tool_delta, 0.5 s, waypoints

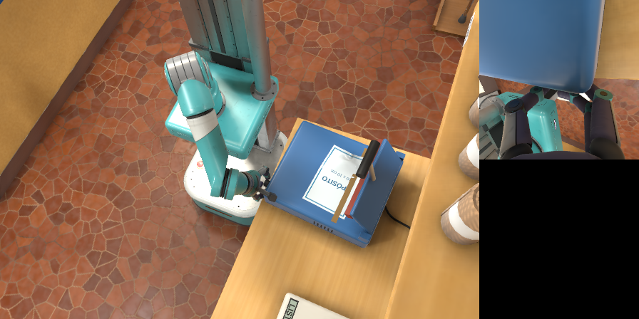R -69 1080 401, 36 89 30, -43 44 -79, 16, tips 0 -20 121, 10 19 123, -10 3 117. Camera 1107, -12 91 40, 99 13 0

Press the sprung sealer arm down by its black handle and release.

R495495479500501500518t500492500i500508500m500521505
